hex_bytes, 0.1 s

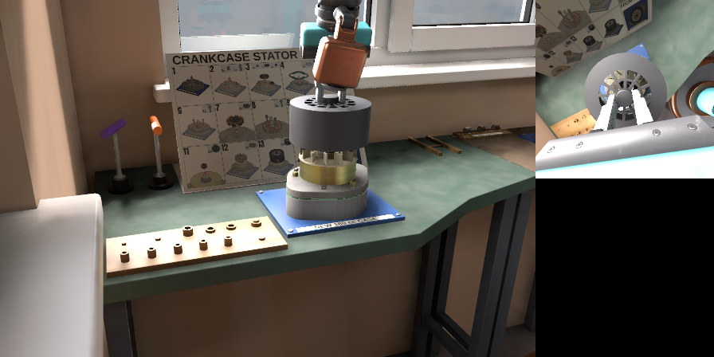R 110 177 861, -1 98 20, 100 0 5, 28. Base. Camera 396, 0 36 93, 100 1 0

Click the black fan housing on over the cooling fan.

7EC80287A800800800FF9800800800
